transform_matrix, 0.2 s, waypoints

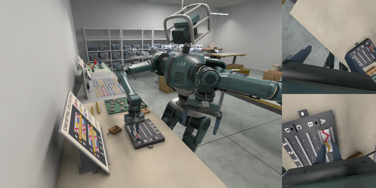R 422 25 43, 0 0 -100, 98 -18 0, 21. L 297 349 232, 0 0 -100, 39 -92 0, 110. Base. Camera 752 634 574, -49 -79 -38, -85 53 0
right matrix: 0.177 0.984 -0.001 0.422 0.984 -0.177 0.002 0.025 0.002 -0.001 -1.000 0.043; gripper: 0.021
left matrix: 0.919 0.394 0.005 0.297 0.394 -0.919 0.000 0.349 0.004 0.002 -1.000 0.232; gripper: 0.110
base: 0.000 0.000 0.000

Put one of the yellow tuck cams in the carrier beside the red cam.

right matrix: 0.178 0.984 -0.001 0.422 0.984 -0.177 0.003 0.025 0.003 -0.002 -1.000 0.043; gripper: 0.012
